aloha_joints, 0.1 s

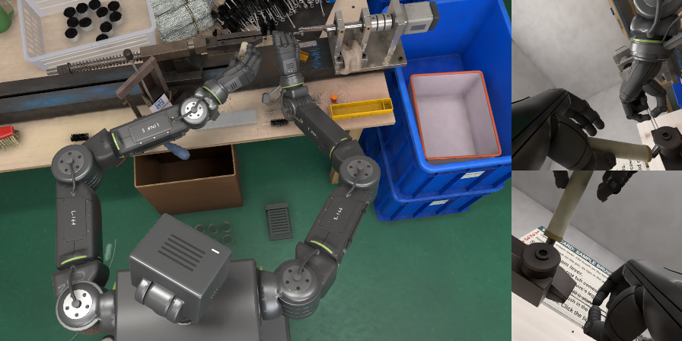R joints 73 40 -93 68 -78 -54 160, 760 -244 924, 98 20 -7, 8 -3 100, 0, tips 15 32 90, 16 46 92, 5 37 59, -8 34 52, -18 34 48. L joints 87 13 -90 84 -20 -24 34, 665 -165 985, 97 -22 -12, 18 94 -31, 29, tips 12 -17 105, 18 -59 105, 3 -59 105, -10 -59 102, -23 -61 92. Torso joints 557. Base. Camera 0 -175 1983, 34 1 -94, -8 -100 -4
[1.520, 0.221, -1.566, 1.464, -0.348, -0.421, 0.598, 0.36, 0.012, -0.017, 0.105, 0.018, -0.059, 0.105, 0.003, -0.059, 0.105, -0.010, -0.059, 0.102, -0.023, -0.061, 0.092, 1.277, 0.704, -1.615, 1.186, -1.366, -0.940, 2.793, 0.00, 0.015, 0.032, 0.090, 0.016, 0.046, 0.092, 0.005, 0.037, 0.059, -0.008, 0.034, 0.052, -0.018, 0.034, 0.048, 0.557, 0.000, 0.000, 0.000]

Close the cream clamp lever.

[1.756, 0.086, -1.807, 1.357, -0.050, -0.411, 0.518, 0.31, 0.013, -0.022, 0.105, 0.018, -0.058, 0.105, 0.004, -0.059, 0.105, -0.010, -0.059, 0.102, -0.023, -0.061, 0.092, 1.277, 0.704, -1.615, 1.184, -1.367, -0.940, 2.795, 0.00, 0.015, 0.033, 0.090, 0.016, 0.044, 0.091, 0.005, 0.037, 0.060, -0.008, 0.034, 0.052, -0.018, 0.034, 0.048, 0.557, 0.000, 0.000, 0.000]
